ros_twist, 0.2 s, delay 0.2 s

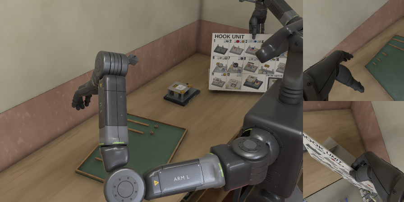R 361 -632 306, -28 41 -87, 49 -72 -50, 0, tips 15 40 123, 20 52 125, 4 52 124, -12 52 121, -27 49 109. L 480 331 326, 0 0 -100, -100 0 0, 96, tips 15 12 123, 21 -106 124, 4 -106 125, -13 -107 122, -28 -104 102. Base. Camera -123 792 845, 53 -65 -55, -78 -63 -1

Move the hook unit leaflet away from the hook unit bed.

right_twist: {linear: {x: -0.004, y: 0.009, z: -0.003}, angular: {x: 0.00, y: 0.00, z: 0.34}}
right_gripper: {position: 0.000}
right_thumb: {thumb_x: 0.000, thumb_y: 0.000, thumb_z: 0.000}
right_index: {index_x: 0.000, index_y: 0.000, index_z: 0.000}
right_middle: {middle_x: 0.000, middle_y: 0.000, middle_z: 0.000}
right_ring: {ring_x: 0.000, ring_y: 0.000, ring_z: 0.000}
right_little: {little_x: 0.000, little_y: 0.000, little_z: 0.000}
left_twist: {linear: {x: 0.000, y: 0.000, z: 0.000}, angular: {x: 0.00, y: 0.00, z: 0.00}}
left_gripper: {position: 0.096}
left_thumb: {thumb_x: 0.000, thumb_y: 0.000, thumb_z: 0.000}
left_index: {index_x: 0.000, index_y: 0.000, index_z: 0.000}
left_middle: {middle_x: 0.000, middle_y: 0.000, middle_z: 0.000}
left_ring: {ring_x: 0.000, ring_y: 0.000, ring_z: 0.000}
left_little: {little_x: 0.000, little_y: 0.000, little_z: 0.000}
cmd_vel: {linear: {x: 0.000, y: 0.000}, angular: {z: 0.00}}
